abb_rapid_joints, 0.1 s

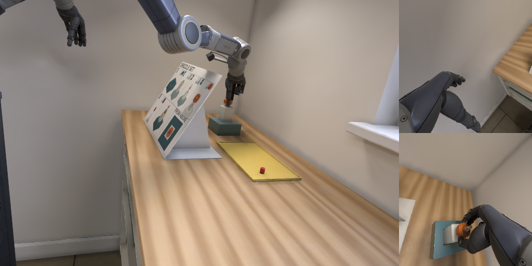R joints 25 50 -16 35 34 -52 -38, 674 -340 976, 0 0 -100, 97 24 0, 30, tips 14 25 124, 24 71 125, 7 69 125, -10 40 63, -21 39 57. L joints 62 43 -93 131 11 -109 69, 386 199 1132, 0 0 -100, -91 -42 0, 96, tips 15 12 123, 21 -106 124, 4 -106 125, -13 -107 122, -28 -104 102. Torso joints 789. Base. Camera -421 -699 1184, 88 38 -30, 43 -90 12
T_ROB_R: MoveAbsJ [24.6,49.6,-16.1,34.6,34.3,-52.0,-38.0], vmax, fine, tool0;
T_ROB_R: g_MoveTo 29.6;
T_ROB_R: Set_thumb [13.9,25.4,123.9];
T_ROB_R: Set_index [23.6,70.8,124.9];
T_ROB_R: Set_middle [6.6,69.2,125.0];
T_ROB_R: Set_ring [-10.2,40.4,63.1];
T_ROB_R: Set_little [-21.0,39.1,56.8];
T_ROB_L: MoveAbsJ [62.0,42.9,-92.8,131.3,10.7,-108.6,69.5], vmax, fine, tool0;
T_ROB_L: g_MoveTo 96.0;
T_ROB_L: Set_thumb [15.1,12.0,123.1];
T_ROB_L: Set_index [21.1,-105.7,124.2];
T_ROB_L: Set_middle [4.0,-106.2,125.3];
T_ROB_L: Set_ring [-12.5,-106.9,121.5];
T_ROB_L: Set_little [-28.1,-104.4,102.2];
Set_torso [789.3];
Set_base [0.0,0.0,0.0];

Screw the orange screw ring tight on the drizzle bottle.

T_ROB_R: MoveAbsJ [17.7,44.2,-6.8,42.9,8.7,-50.1,-6.4], vmax, fine, tool0;
T_ROB_R: g_MoveTo 14.4;
T_ROB_R: Set_thumb [15.8,34.4,122.0];
T_ROB_R: Set_index [23.6,65.4,124.4];
T_ROB_R: Set_middle [6.0,64.6,123.4];
T_ROB_R: Set_ring [-10.2,40.5,60.7];
T_ROB_R: Set_little [-20.0,39.1,54.3];
T_ROB_L: MoveAbsJ [61.9,42.9,-92.5,131.2,10.9,-108.6,69.4], vmax, fine, tool0;
Set_base [0.1,0.0,0.0];
